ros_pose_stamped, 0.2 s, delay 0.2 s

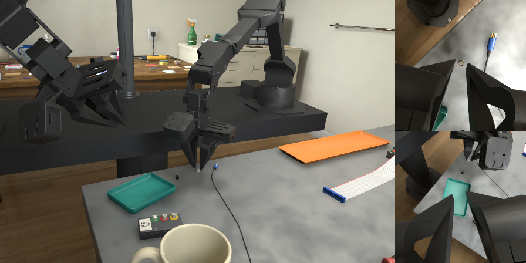R 410 -138 158, -25 60 -76, 61 70 36, 17. L 354 42 19, -1 -1 -100, 78 62 -1, 16. Camera 900 -210 337, -85 38 -37, 40 92 4
right_pose: {position: {x: 0.4097, y: -0.1380, z: 0.1580}, orientation: {x: -0.276, y: -0.896, z: -0.268, w: 0.222}}
right_gripper: {position: 0.0170}
left_pose: {position: {x: 0.3539, y: 0.0421, z: 0.0190}, orientation: {x: -0.433, y: -0.901, z: 0.006, w: 0.001}}
left_gripper: {position: 0.0160}

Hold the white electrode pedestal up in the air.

right_pose: {position: {x: 0.4097, y: -0.1380, z: 0.1580}, orientation: {x: -0.275, y: -0.896, z: -0.269, w: 0.221}}
right_gripper: {position: 0.0174}
left_pose: {position: {x: 0.3533, y: 0.0431, z: 0.0174}, orientation: {x: -0.433, y: -0.901, z: 0.006, w: 0.001}}
